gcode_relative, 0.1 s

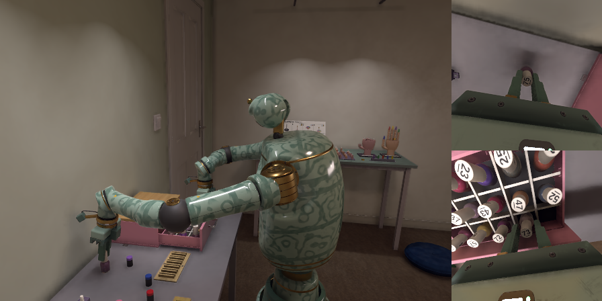R 407 -95 78, 0 0 -100, 1 -100 0, 31. L 668 278 64, 17 0 -99, 1 -100 0, 20. Base. Camera 97 1113 661, 17 -96 -23, -98 -18 1

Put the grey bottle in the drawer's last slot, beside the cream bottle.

T1 G91 G1 X-0.3 Y0.0 Z1.6
T2 G91 G1 X0.3 Y0.1 Z1.1 A0.0 B0.0 C0.0 S0.0
